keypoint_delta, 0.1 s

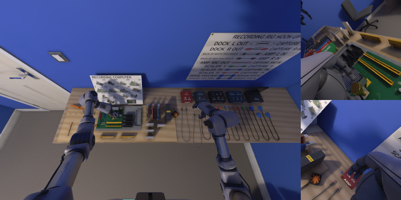R 331 680 212, 0 100 0, -26 0 97, 62, tips 15 8 124, 24 85 125, 5 85 125, -11 40 66, -27 38 59. L -354 836 249, 0 100 0, -97 0 26, 19, tips 15 -23 124, 23 -70 126, 5 -44 70, -11 -41 62, -27 -37 57. Base. Head 0 66. Camera 926, 0 91 41, 100 0 0

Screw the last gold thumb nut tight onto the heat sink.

R500500500499500504501500496t500500500i500500500m500500500r500500500l500500500 L500474499504500499496500501t500500500i500501500m500501504r500501504l500500502 B500500500
